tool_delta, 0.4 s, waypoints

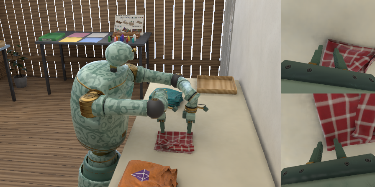R 107 884 1507, 8 100 -3, -11 -2 -99, 32. L 258 883 1490, -5 100 0, -12 -1 -99, 32. Base. Camera 919, -1 40 92, 100 3 0

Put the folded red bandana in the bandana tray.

R499500518499500500500 L500501518499501500500 B500500500
